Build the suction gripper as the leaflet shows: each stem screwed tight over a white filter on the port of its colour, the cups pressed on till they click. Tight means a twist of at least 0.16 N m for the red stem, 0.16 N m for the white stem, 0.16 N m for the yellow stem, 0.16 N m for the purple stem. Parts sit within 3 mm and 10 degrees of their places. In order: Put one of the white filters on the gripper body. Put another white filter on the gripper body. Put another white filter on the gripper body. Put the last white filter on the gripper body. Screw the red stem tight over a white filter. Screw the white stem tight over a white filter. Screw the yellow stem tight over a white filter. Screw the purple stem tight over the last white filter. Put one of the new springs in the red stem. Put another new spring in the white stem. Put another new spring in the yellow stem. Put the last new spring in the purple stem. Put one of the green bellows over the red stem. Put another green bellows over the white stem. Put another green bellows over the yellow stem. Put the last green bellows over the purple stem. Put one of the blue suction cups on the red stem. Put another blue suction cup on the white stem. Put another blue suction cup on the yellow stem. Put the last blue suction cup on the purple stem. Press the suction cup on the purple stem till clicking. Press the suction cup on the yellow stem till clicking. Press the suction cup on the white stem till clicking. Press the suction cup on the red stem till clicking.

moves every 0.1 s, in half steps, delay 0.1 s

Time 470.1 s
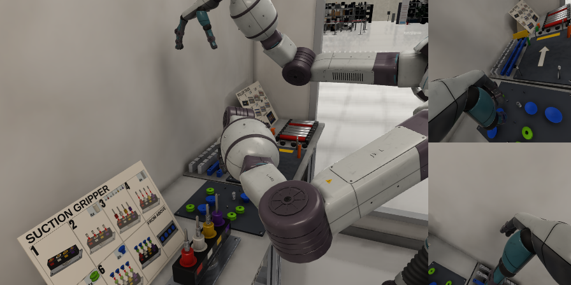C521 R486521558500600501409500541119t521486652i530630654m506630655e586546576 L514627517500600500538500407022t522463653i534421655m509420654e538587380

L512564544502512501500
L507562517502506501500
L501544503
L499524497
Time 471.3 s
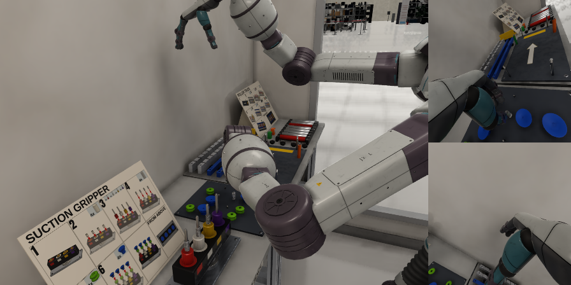C521 R486521558500600501409500541119t521486652i530630654m506630655e586546576 L517646528499600500527500404022t522463653i534421655m509420654e540596390

L500548500
L500534500
L500514500
hold
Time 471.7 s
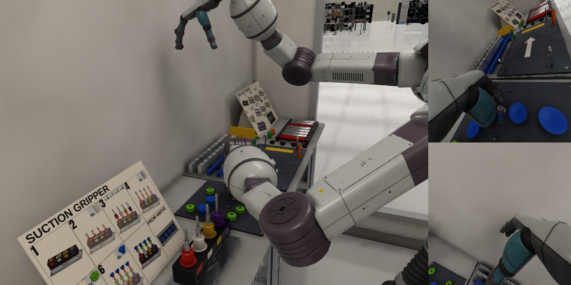C521 R486521558500600501409500541119t521486652i530630654m506630655e586546576 L517656528499600500527500404022t522463653i534421655m509420654e542600390

hold
L500502500
hold
hold
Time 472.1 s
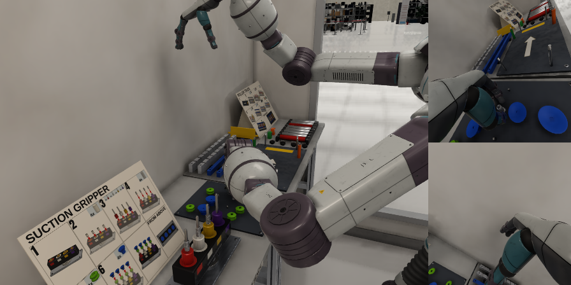C521 R486521558500600501409500541119t521486652i530630654m506630655e586546576 L517657528499600500527500404022t522463653i534421655m509420654e542600390

Lt499498500i500504500m500503500
L500502500t499496500i500505500m500504500
Li500505500m500505500
Lt500496500i500505500m500505500
Lt500497500i500505500m500505500
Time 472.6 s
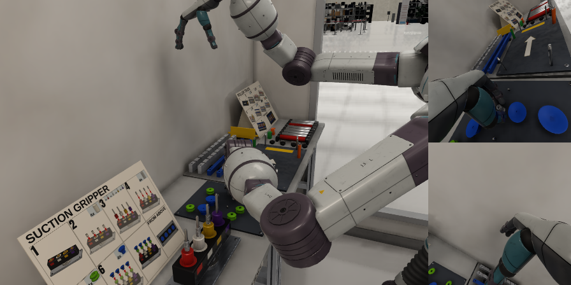C521 R486521558500600501409500541119t521486652i530630654m506630655e586546576 L517657528499600500527500404014t521459653i534426655m509425654e542601390

Lt500497500i500506500m500505500
Lt500497500i500506500m500505500
Lt500496500i500506500m500505500
Lt500498499i499501499m500501499
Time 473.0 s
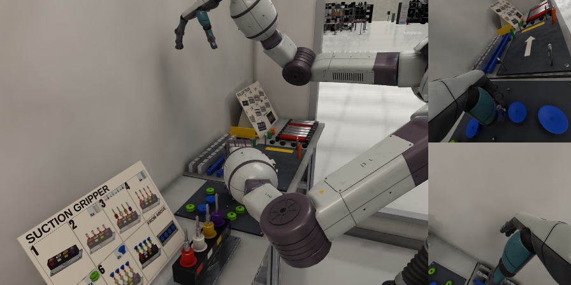C521 R486521558500600501409500541119t521486652i530630654m506630655e586546576 L517657528499600500527500404006t521457653i534432655m509430655e542601390

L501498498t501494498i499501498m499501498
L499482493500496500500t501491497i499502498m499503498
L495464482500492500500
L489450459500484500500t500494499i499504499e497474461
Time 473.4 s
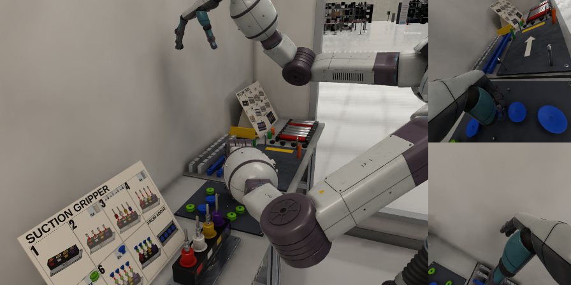C521 R486521558500600501409500541119t521486652i530630654m506630655e586546576 L517656527499600500527500404004t522455653i534432654m509430654e542600389

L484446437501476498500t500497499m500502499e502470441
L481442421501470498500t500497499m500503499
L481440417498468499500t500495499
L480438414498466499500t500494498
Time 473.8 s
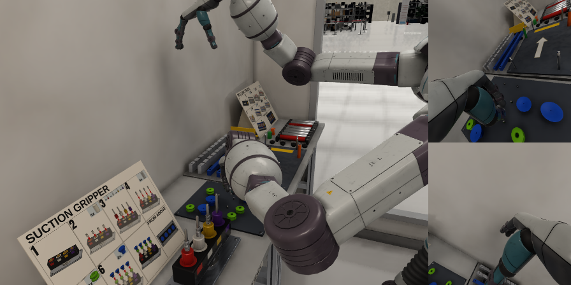C521 R486521557500600501409500540119t521486652i530630654m506630655e586546576 L513643513500600501545501411003t522455653i533433654m509431654e543593374

L479438416498466499500t500493498m500503498
L479438416498468499500t500492498i499505499m500504498
L480438414498468499500e513458437
L478438413497466501500e515454438
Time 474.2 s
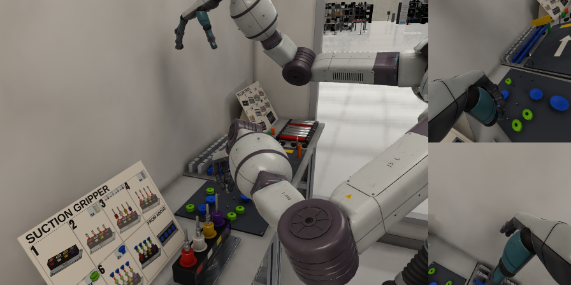C521 R486521558500600501409500541119t521486652i530630654m506630655e586546576 L509630495500600501565501424002t522454653i534433655m509431654e547586360

L478438413497466501500
L477434415498466499500
L479438416498468499500
L480444423498470499500
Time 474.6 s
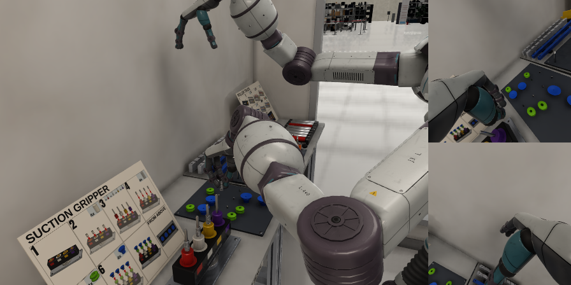C521 R486521557500600501409500540119t521486652i530630654m506630655e586546576 L504616477500600501582501443002t521454653i534433655m509431654e551577348

L483454434498474499500
L487480454498480499500
L494504472498488499500
L497512487t500494498i499504498
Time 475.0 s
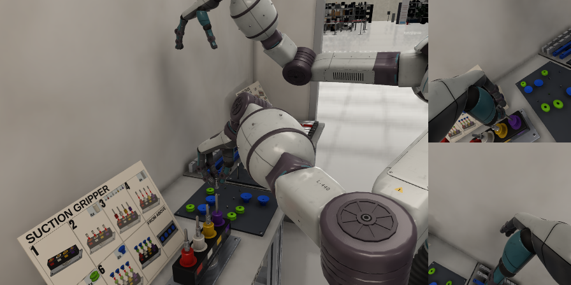C521 R486521557500600501409500540119t521486652i530630654m506630655e586546576 L501609465500600501590501457002t521454653i534433655m509431654e554573342

Lt499495498i499503498m500503499
L499500502499500502500i500503499
Li500502499
Lt500495499
